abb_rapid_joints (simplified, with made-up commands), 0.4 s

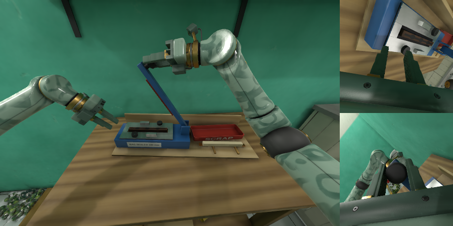R joints 88 12 -38 86 -112 69 -4, 587 73 365, 24 95 -18, 82 -30 -48, 33. L joints 84 58 -57 95 -102 95 19, 555 248 135, 15 -59 -79, 18 -77 61, 29. Torso joints 242. Base. Head 1 34. Camera 197 3 435, 83 2 -56, 2 -100 0
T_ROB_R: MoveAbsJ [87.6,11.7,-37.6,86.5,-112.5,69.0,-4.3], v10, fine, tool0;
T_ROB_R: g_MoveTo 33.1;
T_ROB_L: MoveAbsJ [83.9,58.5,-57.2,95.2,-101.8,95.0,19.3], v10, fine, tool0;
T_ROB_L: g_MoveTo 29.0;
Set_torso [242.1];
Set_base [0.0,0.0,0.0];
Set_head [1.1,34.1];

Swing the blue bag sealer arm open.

T_ROB_R: MoveAbsJ [80.4,18.5,-26.0,89.4,-99.0,70.1,-12.3], v300, fine, tool0;
T_ROB_R: g_MoveTo 0.1;
T_ROB_L: MoveAbsJ [98.6,46.1,-71.7,96.2,-120.2,111.0,28.1], v150, fine, tool0;
